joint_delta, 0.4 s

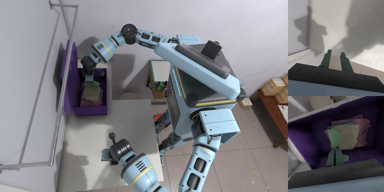R joints 100 31 -116 68 -87 68 -142, 573 -291 147, 6 -12 -99, 2 99 -12, 3. L joints 91 60 -92 116 -108 72 -32, 447 267 210, 26 -8 -96, -97 0 -26, 30. Torso joints 512. Base. Camera 419 498 1139, -18 -54 -82, -98 12 13

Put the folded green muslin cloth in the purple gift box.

R483459491476488507523501 B500500500
